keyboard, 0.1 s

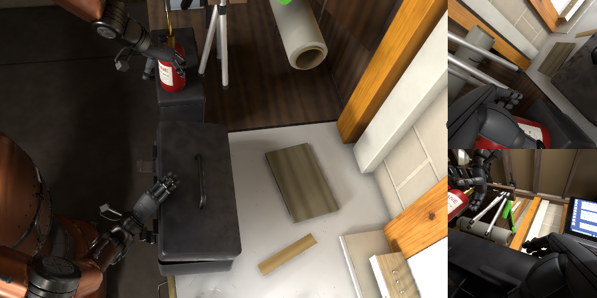R -93 992 463, 57 27 78, 37 -93 5, 81, tips 13 -11 103, 17 88 105, 3 90 105, -11 90 102. L -105 839 714, 0 100 0, -99 0 -17, 81, tips 13 10 103, 18 -89 104, 3 -89 105, -11 -90 102. Camera 2113, 6 86 50, 100 -7 0

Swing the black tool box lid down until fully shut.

R> a6 f5 s1 q1 l2 thumb 0 1 0
